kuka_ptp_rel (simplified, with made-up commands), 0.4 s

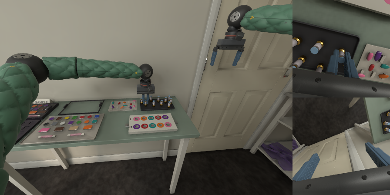R joints 129 50 -113 89 -66 99 -145, 802 -383 296, 0 0 -100, 0 100 0, 110. L joints 106 31 -105 100 -78 81 -104, 778 51 42, 0 0 -100, -16 99 0, 14. Torso joints 448. Camera 153 4 433, 87 6 -49, 7 -100 0

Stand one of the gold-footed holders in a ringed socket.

R: PTP_REL {A1 -0.01, A2 0.00, A3 -0.01, A4 0.07, A5 -0.02, A6 -0.03, A7 0.06}
L: PTP_REL {A1 2.76, A2 2.60, A3 1.08, A4 6.01, A5 1.70, A6 1.37, A7 3.36}
L: GRIP(9.1)
